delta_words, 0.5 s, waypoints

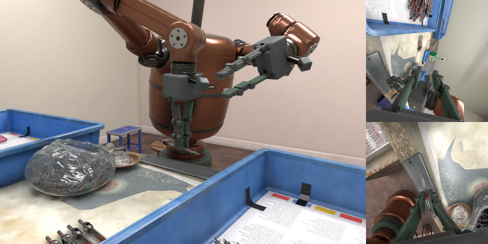R -2 212 717, -2 100 6, -65 3 -76, 12. L 106 47 640, -78 37 -50, -31 -93 -20, 36. Camera 289, 0 21 98, 100 -1 0

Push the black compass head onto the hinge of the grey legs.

R right 10 down 47 away 9 tipnear 2 ccw 11 close 12 L right 0 tipaway 0
